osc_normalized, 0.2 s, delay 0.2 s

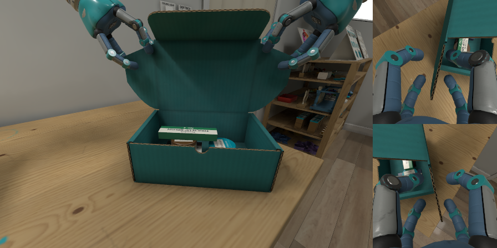R 520 -136 202, 13 66 -74, 58 -65 -49, 45, tips 0 -29 123, 30 0 123, 0 29 123, -29 0 123. L 530 131 199, 10 -66 -75, -58 -65 49, 45, tips 0 29 123, 29 0 123, 0 -29 123, -29 0 123. Base. Head 5 24. Camera 170 7 207, 91 7 -41, 8 -100 0

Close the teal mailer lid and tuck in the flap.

[0.000, -0.006, -0.005, -0.052, 0.114, -0.162, 0.28, 0.000, 0.000, 0.000, 0.000, 0.000, 0.000, 0.000, 0.000, 0.000, 0.000, 0.000, 0.000, 0.000, 0.009, 0.001, 0.054, 0.126, 0.174, 0.29, 0.000, 0.000, 0.000, 0.000, 0.000, 0.000, 0.000, 0.000, 0.000, 0.000, 0.000, 0.000, 0.000, 0.000, 0.000, 0.000, 0.000]
